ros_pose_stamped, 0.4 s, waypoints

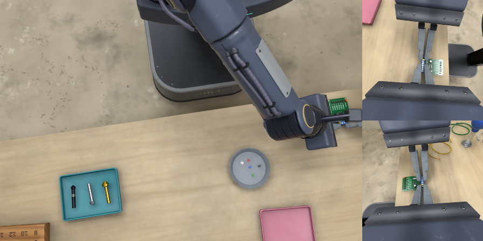R 522 179 19, 2 70 -71, 100 -2 0, 5. L 523 220 22, 0 -56 -83, -100 1 0, 7. Camera 592 -191 777, -17 3 -99, 15 99 1
right_pose: {position: {x: 0.5225, y: 0.1790, z: 0.0193}, orientation: {x: -0.660, y: -0.648, z: -0.273, w: 0.265}}
right_gripper: {position: 0.0045}
left_pose: {position: {x: 0.5234, y: 0.2201, z: 0.0216}, orientation: {x: 0.673, y: -0.678, z: 0.208, w: 0.208}}
left_gripper: {position: 0.0065}

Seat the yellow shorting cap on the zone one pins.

right_pose: {position: {x: 0.5224, y: 0.1790, z: 0.0185}, orientation: {x: -0.660, y: -0.648, z: -0.273, w: 0.266}}
right_gripper: {position: 0.0195}
left_pose: {position: {x: 0.5235, y: 0.2201, z: 0.0206}, orientation: {x: 0.674, y: -0.678, z: 0.208, w: 0.208}}
left_gripper: {position: 0.0000}
